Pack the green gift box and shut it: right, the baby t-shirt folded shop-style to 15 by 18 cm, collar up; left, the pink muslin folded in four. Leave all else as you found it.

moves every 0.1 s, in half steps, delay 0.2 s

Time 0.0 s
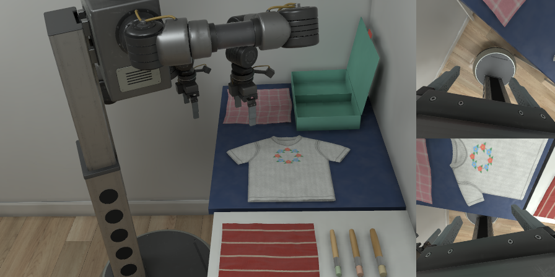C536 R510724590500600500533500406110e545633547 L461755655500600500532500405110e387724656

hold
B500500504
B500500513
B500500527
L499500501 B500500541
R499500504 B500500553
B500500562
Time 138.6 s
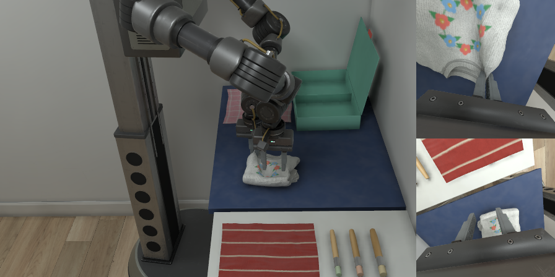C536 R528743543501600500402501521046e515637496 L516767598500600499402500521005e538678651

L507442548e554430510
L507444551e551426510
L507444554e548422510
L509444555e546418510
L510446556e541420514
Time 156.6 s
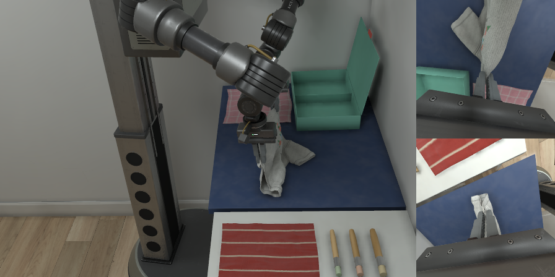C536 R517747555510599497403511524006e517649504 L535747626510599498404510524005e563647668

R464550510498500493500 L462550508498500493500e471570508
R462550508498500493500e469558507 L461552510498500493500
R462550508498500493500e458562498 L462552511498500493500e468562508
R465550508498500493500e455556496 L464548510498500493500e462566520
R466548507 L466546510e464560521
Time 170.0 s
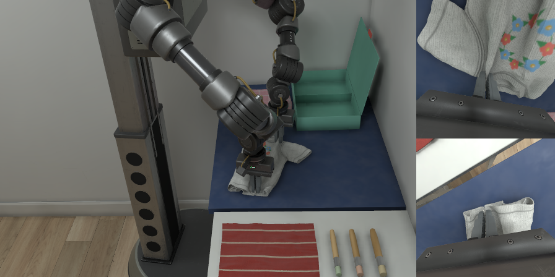C536 R514775556500600500405500531004e507668506 L539775622500600500406500535005e553668669

L500506500
hold
hold
L501504501
hold
L500506500
hold
hold
hold
L500504500
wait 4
L500506500
hold
hold
L501504501
hold
L500506500
hold
hold
L500504500
hold
hold
L500506500
hold
hold
L500504500
hold
hold
L500506500
hold
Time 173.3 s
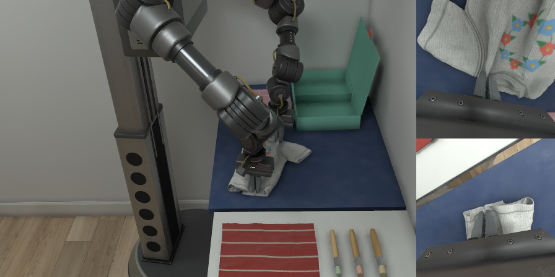C536 R514775556500600500405500531004e507668506 L539775622500600501406500535005e552668669

L500504500
hold
hold
hold
hold
L500506500
hold
hold
hold
L500504500
hold
hold
hold
L500506500
hold
hold
L500504500
hold
hold
L500506500
hold
hold
L500504500
hold
hold
hold
L500506500
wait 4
L500504500
R501496499 L501496501
R504486496 L503486500
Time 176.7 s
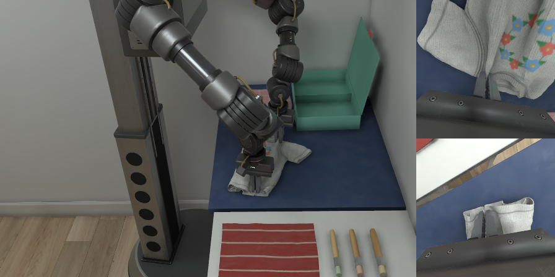C536 R514775556500600500405500531004e507668506 L539775622500600501406500535005e552668669

R508466494 L504466498497498500500
R513446493500498500500 L503446497497496500500
R518432490 L504432498500494500500
R522426488500498500500 L507426496500494500500
R526424486500498500500 L510424495500492500500e526452502
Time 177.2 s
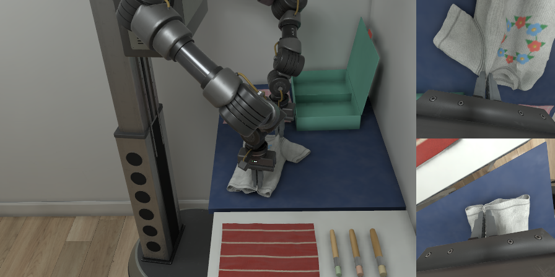C536 R516767554500600500405500530004e508664503 L540767622500600499406500534005e555665671

R529426486500496500500 L513424495500492500500
R532430486499496499500 L513428495500492500500
R532432486499496499500 L513432495500492500500
R535432486500496500500 L513434495501490499500
R536436488500494500500 L513436495501490499500e520444491
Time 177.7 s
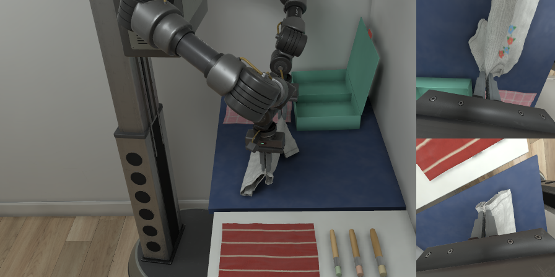C536 R524748551501600500404501528004e512651498 L543748621501600499404501527005e561653673

R538442489499494499500 L513440495500490500500e521434489
R538444489499494499500 L517444497499492499500e517438494
R539446490500494500500 L516448498499490499500e514440494
R542450493501492499500 L516450498500490500500e511442491
R542456496500492497500 L514454500501490499500e510448495
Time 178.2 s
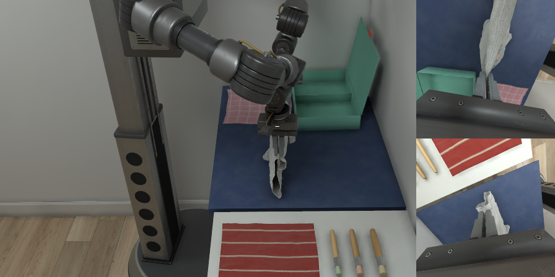C536 R533732547502600500403502523004e515638496 L547732619502600499402502519005e566639671

R544456494500492497500 L516456501501490499500e507458501
R544460497499492499500 L516460501500488497500e506466505
R548464499499492499500 L520464502499488499500e504458501
R552464503500490497500 L521466504500488497500e504452498
R558464502500490497500 L524464506501488499500e503454500
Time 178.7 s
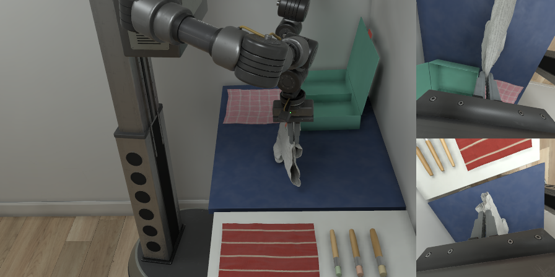C536 R544721546504600500401504516004e518628496 L551721619504600499400504509005e568627671

R561468505500490497500 L526466505501486499500e503466511
R565468506500490497500 L530468506500486497500e503472511
R570468511500488494500 L534468510500486497500
R573468516500488494500 L536470514500486497500
R576472519501488496500 L537472516500484497500
